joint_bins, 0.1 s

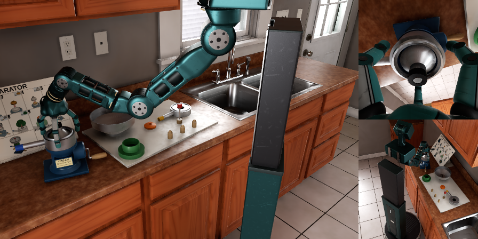R joints -15 41 76 -9 -77 -168, 648 133 158, 1 0 -100, -100 -3 -1, 124, tips 0 -71 153, 60 35 153, -61 35 153. Torso joints 804. Base. Camera -73 959 752, 26 -85 -46, -96 -29 1

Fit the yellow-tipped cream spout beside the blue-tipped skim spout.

128 128 128 128 128 128 220 128 132 127 124 126 127 132 126 127 128 128 128 128
